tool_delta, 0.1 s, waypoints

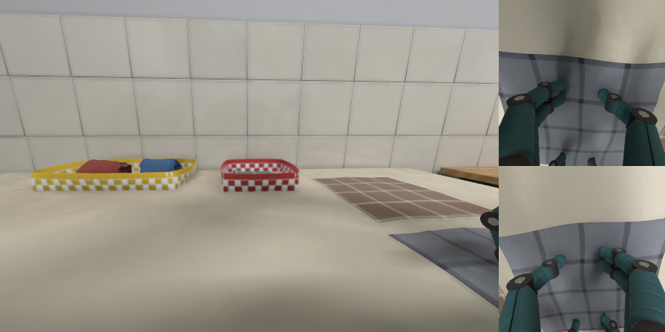R 431 132 115, 1 100 -1, 0 -1 -100, 46, tips 0 -32 146, 12 31 147, -12 31 147. L 268 136 105, 0 100 0, -8 0 100, 46, tips 0 32 146, 12 -31 147, -12 -31 147. Base. Head -3 12. Camera 933, 0 21 98, 100 0 0

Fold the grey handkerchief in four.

R500500504500500499499t500501500i500499500m500499500 L500500502500500500499t500499500i500499500m500500500 B500500500 E500501
